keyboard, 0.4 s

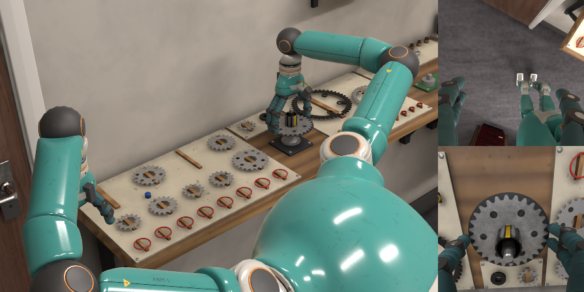R 148 993 1688, 0 100 -2, -79 -1 -62, 111, tips 0 -68 145, 12 61 146, -12 60 147. L -280 808 980, 0 100 0, 50 0 87, 126, tips 0 75 145, 12 -74 147, -12 -74 147. Base. Camera 1913, -3 53 85, 100 5 0

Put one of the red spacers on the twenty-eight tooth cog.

R> z10 thumb 0 -1 1 index 0 6 0 middle 0 7 0
